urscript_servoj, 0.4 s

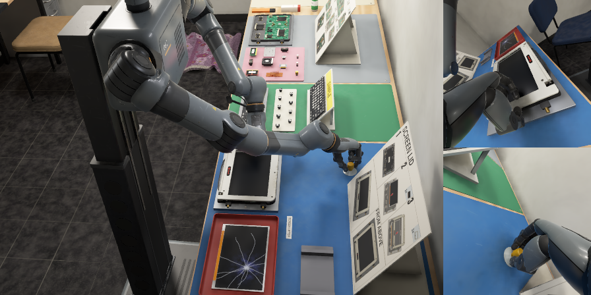R joints 50 1 -86 37 6 -22 56, 629 115 825, 24 -7 -97, 72 68 13, 15, tips 15 30 123, 25 59 124, 6 63 126, -14 43 57. L joints -2 64 -54 121 58 -33 -36, 301 167 824, -3 0 -100, -24 97 1, 6, tips 17 -30 107, 25 -60 109, 6 -44 68, -13 -41 60. Torso joints 812. Base. Camera 545 -1216 1999, -19 75 -63, 98 18 -8
servoj([0.8698, 0.0100, -1.4967, 0.6519, 0.1115, -0.3757, 0.9743]) # right
rq_move(216) # right
set_thumb([0.015, 0.030, 0.123]) # right
set_index([0.025, 0.059, 0.124]) # right
set_middle([0.006, 0.063, 0.126]) # right
set_ring([-0.014, 0.043, 0.057]) # right
servoj([-0.0291, 1.1223, -0.9486, 2.1064, 1.0111, -0.5741, -0.6215]) # left
rq_move(240) # left
set_thumb([0.017, -0.030, 0.107]) # left
set_index([0.025, -0.060, 0.109]) # left
set_middle([0.006, -0.044, 0.068]) # left
set_ring([-0.013, -0.041, 0.060]) # left
set_torso([0.812])
set_base([0.000, 0.000, 0.0000])

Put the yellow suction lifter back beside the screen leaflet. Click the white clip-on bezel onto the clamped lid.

servoj([0.8720, 0.0596, -1.4870, 0.7561, 0.1165, -0.4327, 0.9660]) # right
rq_move(181) # right
set_thumb([0.016, 0.021, 0.123]) # right
set_index([0.026, 0.070, 0.124]) # right
set_middle([0.006, 0.072, 0.124]) # right
set_ring([-0.014, 0.042, 0.061]) # right
servoj([-0.0270, 1.1142, -0.9546, 2.0918, 1.0155, -0.5675, -0.6322]) # left
rq_move(255) # left
set_thumb([0.019, -0.033, 0.107]) # left
set_index([0.025, -0.055, 0.106]) # left
set_ring([-0.013, -0.041, 0.061]) # left
set_base([0.000, 0.000, -0.0002])
